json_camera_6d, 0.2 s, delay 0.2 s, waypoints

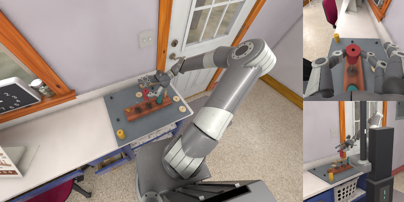R -29 -68 816, -80 55 22, -38 -76 52, 36, tips 0 -32 175, 30 95 176, 0 27 177, -30 97 176. Base. Head -15 56. Camera 1661, 0 -57 -82
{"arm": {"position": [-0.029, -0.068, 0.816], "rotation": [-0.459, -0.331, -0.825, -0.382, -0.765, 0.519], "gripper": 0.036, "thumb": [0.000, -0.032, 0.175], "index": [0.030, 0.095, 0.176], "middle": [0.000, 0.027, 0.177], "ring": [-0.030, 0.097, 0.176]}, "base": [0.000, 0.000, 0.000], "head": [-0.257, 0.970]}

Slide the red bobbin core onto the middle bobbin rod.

{"arm": {"position": [-0.009, -0.069, 0.830], "rotation": [-0.459, -0.331, -0.824, -0.381, -0.765, 0.519], "gripper": 0.021, "thumb": [0.000, -0.010, 0.168], "index": [0.030, 0.095, 0.176], "middle": [0.000, -0.003, 0.166], "ring": [-0.030, 0.097, 0.176]}, "base": [0.000, 0.000, 0.001], "head": [-0.255, 0.970]}
